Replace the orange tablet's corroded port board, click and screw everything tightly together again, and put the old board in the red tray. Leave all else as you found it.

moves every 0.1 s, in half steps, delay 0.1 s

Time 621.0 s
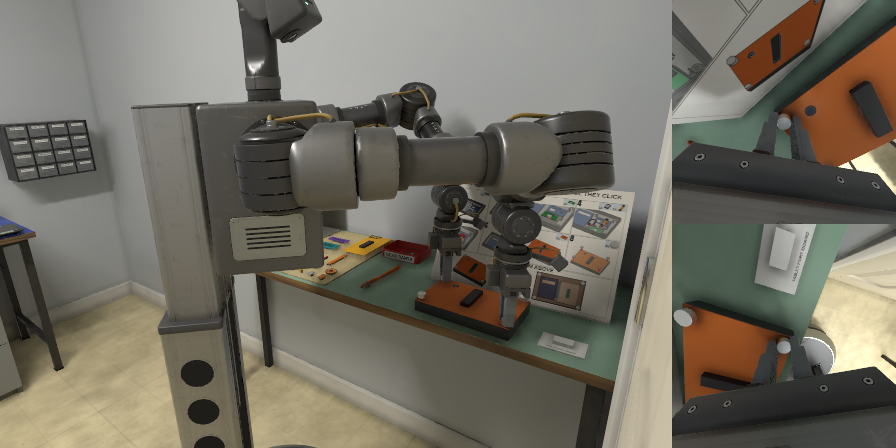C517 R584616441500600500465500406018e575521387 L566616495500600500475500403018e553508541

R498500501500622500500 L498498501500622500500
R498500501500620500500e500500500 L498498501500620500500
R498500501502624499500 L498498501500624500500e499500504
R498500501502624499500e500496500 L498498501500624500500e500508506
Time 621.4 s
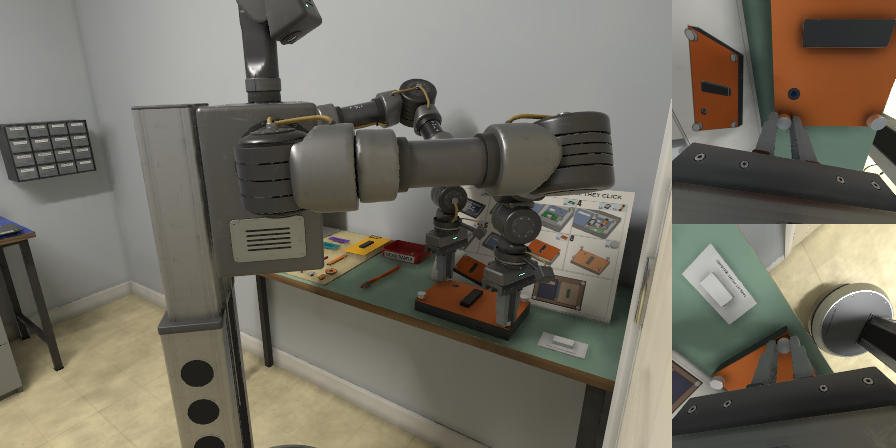C517 R584616441500600500405500468019e575522386 L566616495500600500409500459018e553507541

R501500502500622500500e501498502 L498498501500622500500
R500498500500622500500e499494504 L500500500500622500500e500500500
R500498500500624500500e502500499 L500500500500624500500
R500498500500624500500 L500500500500624500500
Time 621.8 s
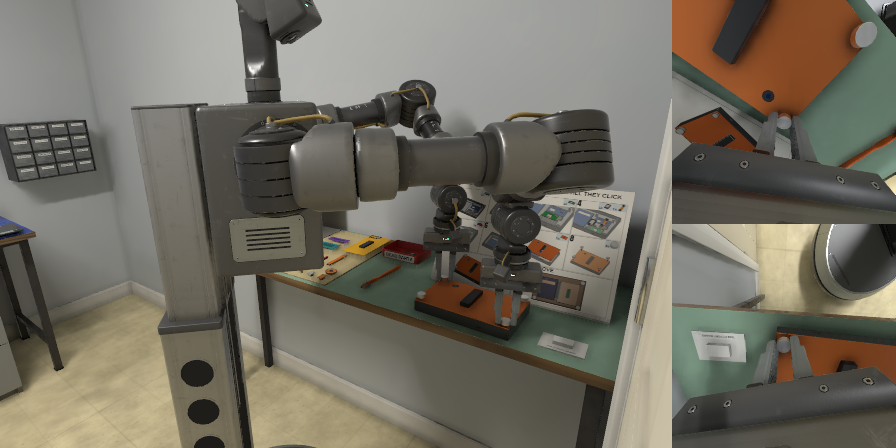C517 R584616441500600500416500554019e575521387 L566616496500600500411500546019e553507541

R500500500500624500500 L498498501500624500500
R502500499502596499500e502518491 L498498499500596500500
R500500500500548500500 L500498500500548500500
hold
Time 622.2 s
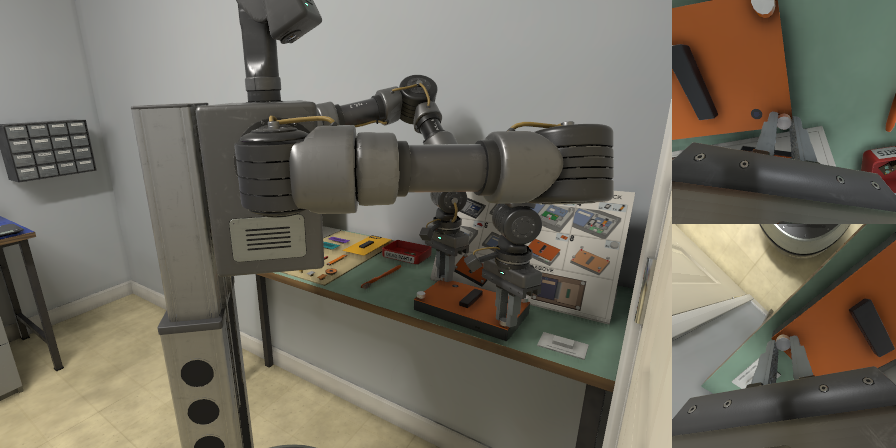C517 R584616441500600500467500594018e575525386 L566616495500600500458500591018e553504539

hold
hold
R500500500500500500512 L500498500500500500512
hold
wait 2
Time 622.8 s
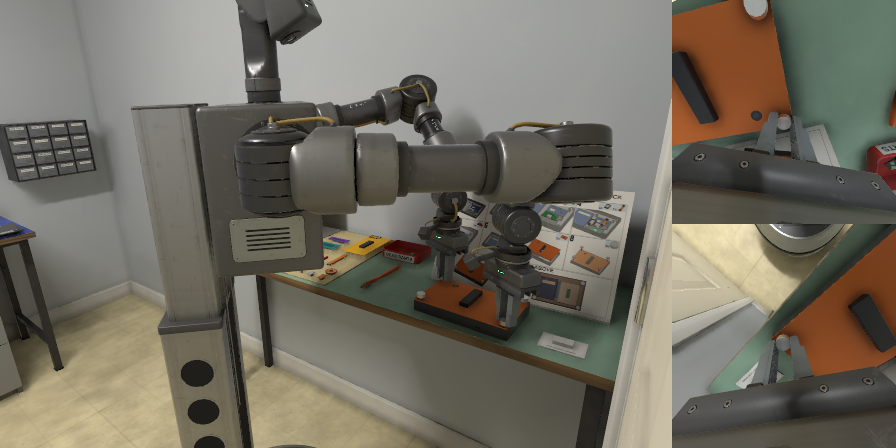C517 R584616441500600500467500594027e575525386 L566616495500600500458500591030e553504539

hold
hold
R498494501500476500500e501476504 L500494500500476500500
R500482500500432500500e499450511 L498484501500432500500
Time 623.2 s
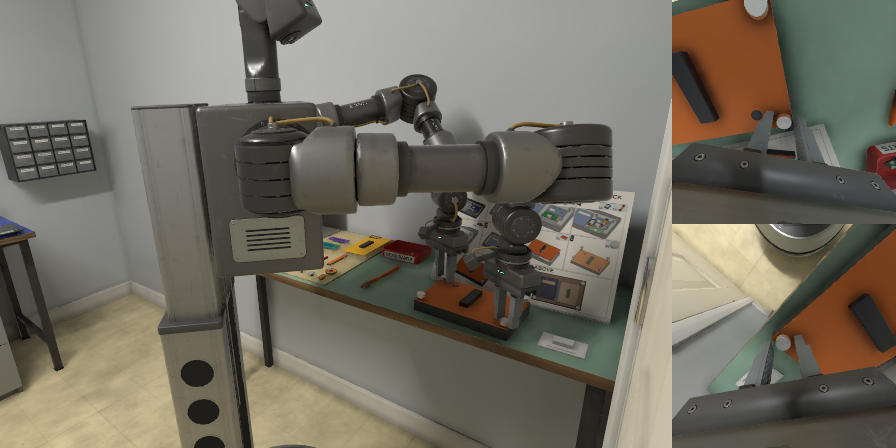C517 R584616441500600500461500592030e575523386 L566615495500600500452500588030e552504539

R503474503500400500500e498446513 L495478497500400500500
R505478509500388500500e498456513 L492480494500388500500
R510486512500386500500e498476515 L490486486500386500500
R515492516500386500500 L488492481500386500500
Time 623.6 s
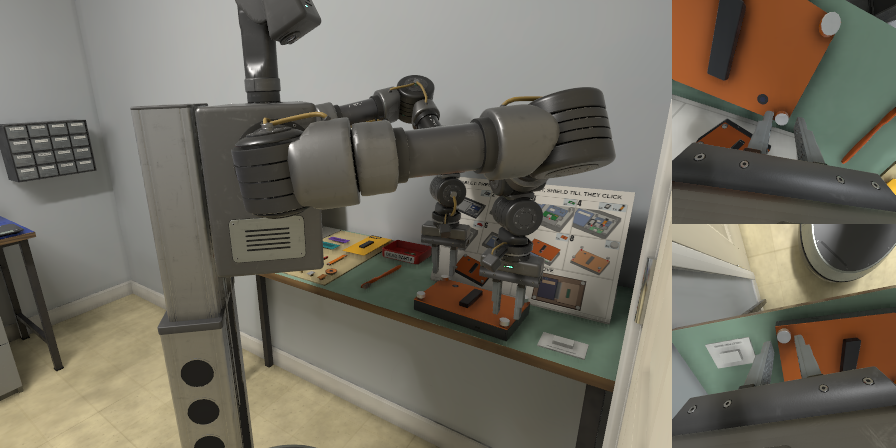C517 R585611443500600500408500539030e575514389 L564611494500600500404500530030e552505542

R516498518500388500500 L484498480500386500500
R516500520500388500500 L482500480501388502500
R517498522500388500500e493476535 L482500480501388502500e505514490
R517498522500388500500e492474538 L481500478500388500500e506510484
